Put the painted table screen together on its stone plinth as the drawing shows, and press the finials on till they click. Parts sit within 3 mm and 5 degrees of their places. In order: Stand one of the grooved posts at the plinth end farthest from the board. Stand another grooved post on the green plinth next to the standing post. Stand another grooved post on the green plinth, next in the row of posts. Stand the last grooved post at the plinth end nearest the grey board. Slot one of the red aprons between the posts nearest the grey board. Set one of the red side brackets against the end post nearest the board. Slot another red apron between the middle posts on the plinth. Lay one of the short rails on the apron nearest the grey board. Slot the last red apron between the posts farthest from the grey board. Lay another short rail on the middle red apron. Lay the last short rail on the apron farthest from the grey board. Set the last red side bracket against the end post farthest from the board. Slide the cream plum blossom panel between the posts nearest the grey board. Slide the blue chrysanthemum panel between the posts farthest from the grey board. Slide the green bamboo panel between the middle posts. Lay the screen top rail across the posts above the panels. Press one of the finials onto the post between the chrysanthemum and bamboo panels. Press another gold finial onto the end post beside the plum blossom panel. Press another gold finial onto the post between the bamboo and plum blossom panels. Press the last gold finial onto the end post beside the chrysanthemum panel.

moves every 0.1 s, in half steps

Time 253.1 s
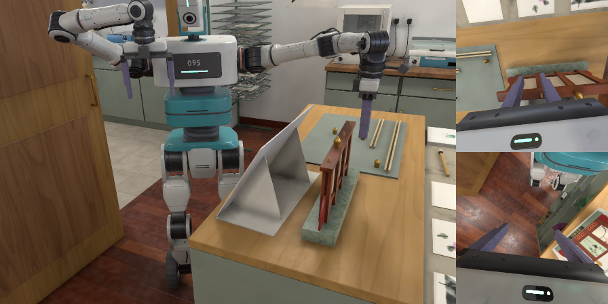C524 R436584549500600500600500504128e365529572 L603610513500600500461500408044e590552586

L546576539502496500500
L539580534
L530582525500498500500
L519572514
L507556507
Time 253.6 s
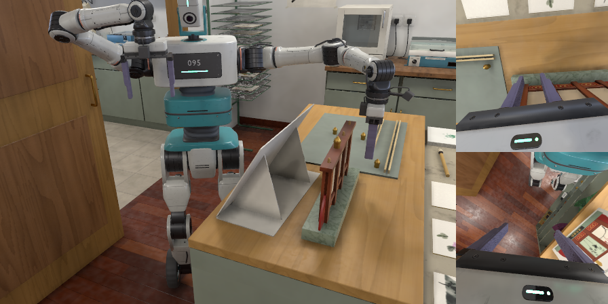C524 R436584549500600500600500504128e365529572 L611629520500600500463500407044e597561594

L500532502
hold
hold
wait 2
B500500501
B500500510
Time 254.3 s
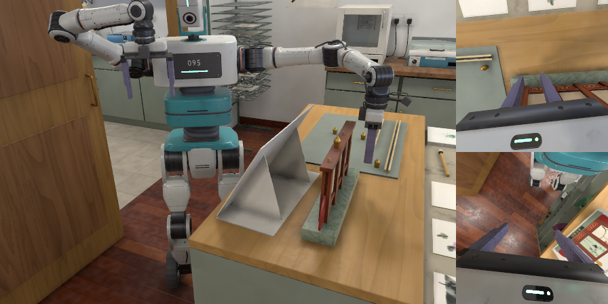C524 R436584549500600500600500504128e365529572 L611633521500600500463500407044e597562594

B500500527
R502500500 L504500502 B500500545
R504500500 B500500556
B500500558
L500500500 B500500553
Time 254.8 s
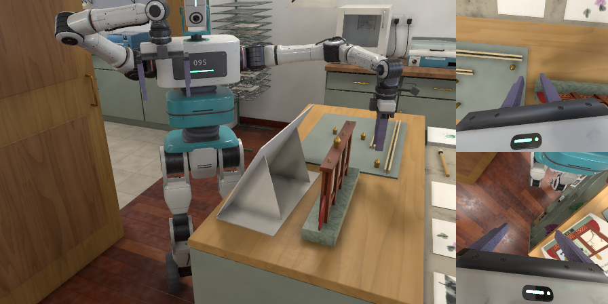C524 R451584545500600500598500520128e378529556 L629633547500600500479500402044e603562617

B500500542
B500500525
L498500498
R496500500 L496500496
hold
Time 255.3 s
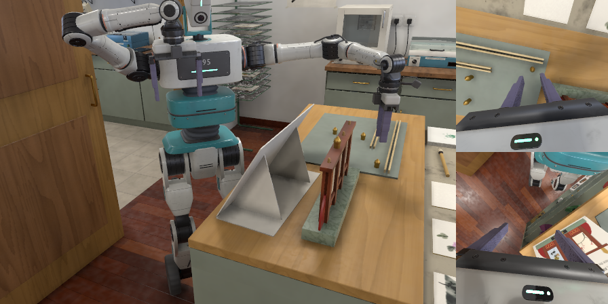C524 R459584544500600500596500529128e385529548 L635633560500600500488500401044e604563628

hold
hold
hold
hold
L500518500
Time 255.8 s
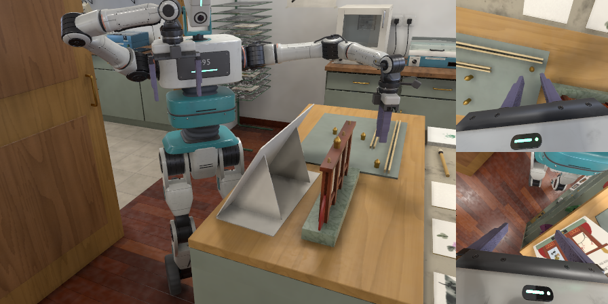C524 R458584544500600500596500528128e384529549 L635633560500600500488500401044e604562628

L502538500
L502550500
L500548498
L498534500
L500518500
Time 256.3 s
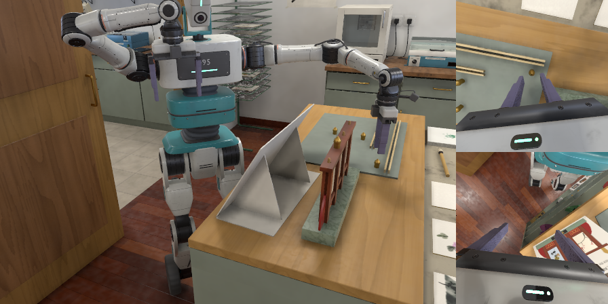C524 R459584544500600500596500528128e384529549 L635644560500600500488500401044e604566627

L500510500
L500506500
hold
hold
L500528502498500500500
